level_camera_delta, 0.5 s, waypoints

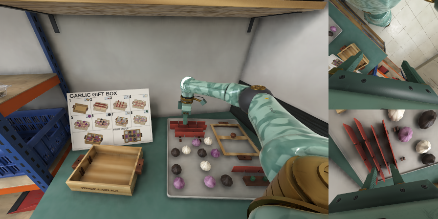R 120 434 585, 0 100 -1, -16 -1 -99, 38. L -260 118 -22, 0 100 0, -76 0 -65, 110. Base. Head -40 32. Camera 535, 0 53 85, 100 0 0

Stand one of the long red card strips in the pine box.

R528518526501486499499 L500500500 B500500500
